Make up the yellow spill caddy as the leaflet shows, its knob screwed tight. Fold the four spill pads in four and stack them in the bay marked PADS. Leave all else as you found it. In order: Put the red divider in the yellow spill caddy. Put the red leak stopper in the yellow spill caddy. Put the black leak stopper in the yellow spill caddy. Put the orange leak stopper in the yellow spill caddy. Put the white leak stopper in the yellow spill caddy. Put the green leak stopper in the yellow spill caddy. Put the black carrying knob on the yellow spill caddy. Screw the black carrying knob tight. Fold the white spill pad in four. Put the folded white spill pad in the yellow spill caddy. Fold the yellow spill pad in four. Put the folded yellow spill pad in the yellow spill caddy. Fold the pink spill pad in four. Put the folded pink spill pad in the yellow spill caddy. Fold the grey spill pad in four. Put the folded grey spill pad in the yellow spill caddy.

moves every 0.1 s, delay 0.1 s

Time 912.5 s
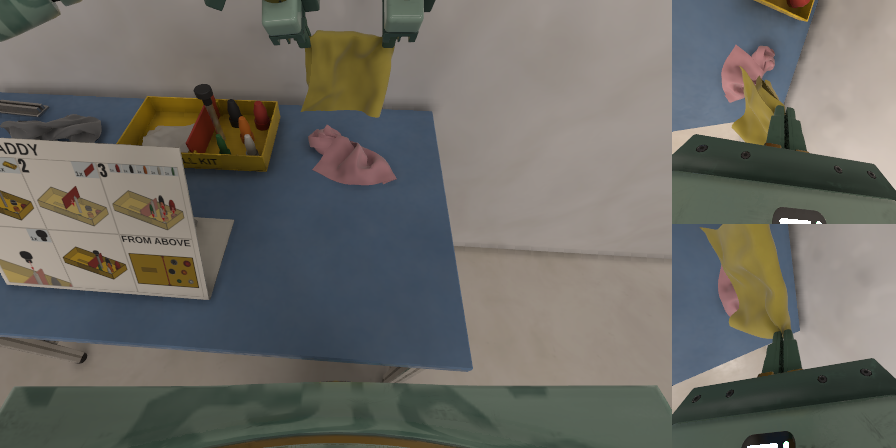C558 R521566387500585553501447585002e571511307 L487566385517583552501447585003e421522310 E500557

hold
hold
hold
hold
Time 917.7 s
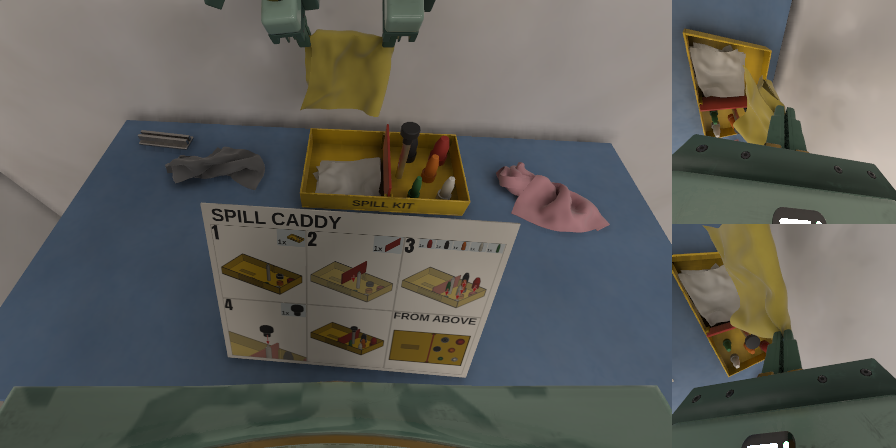C558 R521566387500585553501447585002e571511307 L487566385518584552501447585003e422517309 E500557

R501509503501502499500 L502510504501502498500
R501513505501502499500 L502513506501502498500
R502514506501502499500 L502513507501503498500
R502514506502502498500 L504514507502503498500
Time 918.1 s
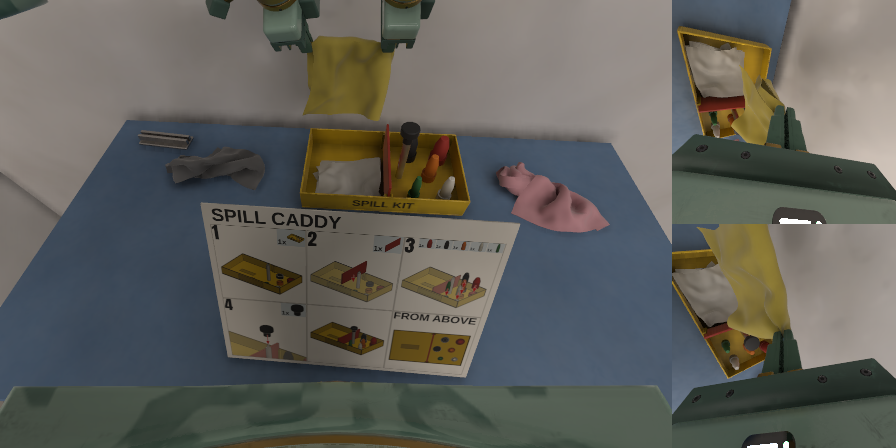C558 R521569389503584554502446584002e570513308 L487569387520583552502446584003e422520310 E500557

R502515505502502498500 L504515507502503498500
R502517505502502499500 L503517508502503498500
R502517507502502498500 L503517508502503497500
R502518507502503498500 L503518508502503497500
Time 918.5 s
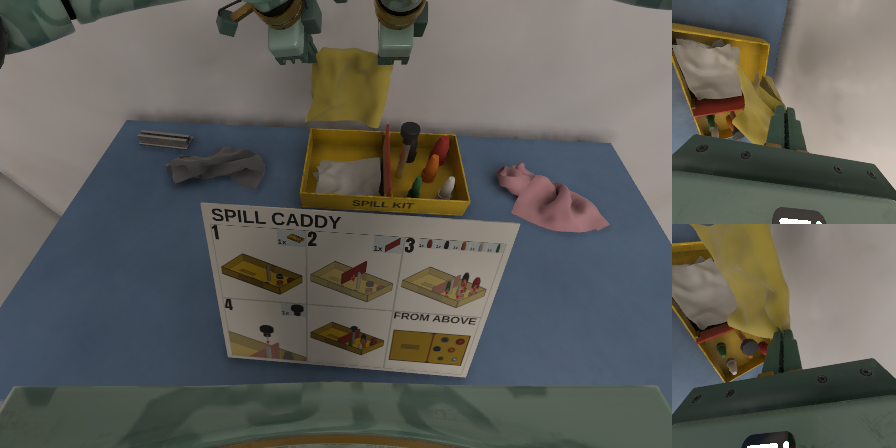C558 R522576392506583556503444583002e567517309 L489576391525581553504444583003e423526311 E500557

R502518507503503498500 L503519509503502498500
R503519507503502499500 L503519509503502498500
R504519508503502499500 L503519508503502498500
R503520508503502498500 L503520509503502498500
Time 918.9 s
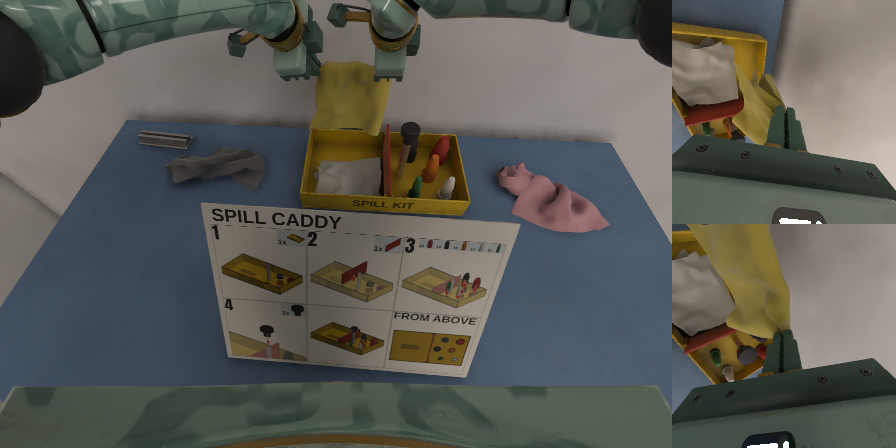C558 R523584395510581558504442581002e564523310 L491583395530578554505442581003e425533312 E500557

R502520509503502498500 L503520509503502498500
R503520509504502499500 L503520510504502498500
R504520509504502499500 L504520511505502498500
R505520509504502498500 L504520510504502499500
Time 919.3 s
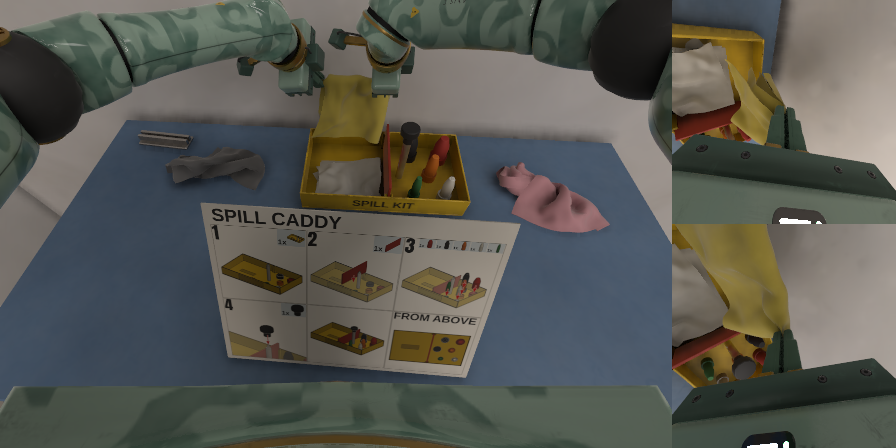C558 R525594399514578561506437578002e560530312 L492593399535575557506438578003e428541312 E500557

R503520509504501498500 L503521508504502499500
R501520506503501499500 L501521506
R501521502502501500500 L501521503502500500500
R501521500 L501521501501500500500
